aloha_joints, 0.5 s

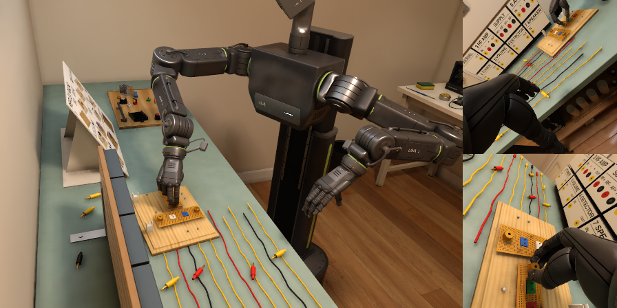R joints 94 20 -112 86 71 -38 40, 581 24 42, 1 1 -100, 76 64 1, 8, tips 13 27 104, 20 47 105, 5 48 105, -8 36 47, -18 35 43. L joints 130 109 -125 131 83 -64 0, 378 362 116, 0 0 -100, -91 42 0, 81, tips 13 10 103, 18 -89 104, 3 -90 105, -11 -90 102, -24 -88 86. Torso joints 644. Base. Camera 1133 705 679, -66 -58 -48, -69 72 8
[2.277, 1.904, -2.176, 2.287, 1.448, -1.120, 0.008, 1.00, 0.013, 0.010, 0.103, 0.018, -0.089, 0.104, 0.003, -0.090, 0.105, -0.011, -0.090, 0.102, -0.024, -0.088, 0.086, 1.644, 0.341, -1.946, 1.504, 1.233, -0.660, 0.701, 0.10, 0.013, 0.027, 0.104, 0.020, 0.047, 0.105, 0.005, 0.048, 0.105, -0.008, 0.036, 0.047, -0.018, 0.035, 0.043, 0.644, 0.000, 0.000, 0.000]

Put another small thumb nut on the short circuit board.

[2.277, 1.905, -2.176, 2.287, 1.448, -1.120, 0.007, 1.00, 0.013, 0.010, 0.103, 0.018, -0.089, 0.104, 0.003, -0.090, 0.105, -0.011, -0.090, 0.102, -0.024, -0.088, 0.086, 1.633, 0.337, -1.948, 1.501, 1.218, -0.656, 0.709, 0.00, 0.014, 0.041, 0.099, 0.019, 0.039, 0.103, 0.005, 0.043, 0.103, -0.008, 0.036, 0.047, -0.018, 0.035, 0.043, 0.644, 0.000, 0.000, 0.000]
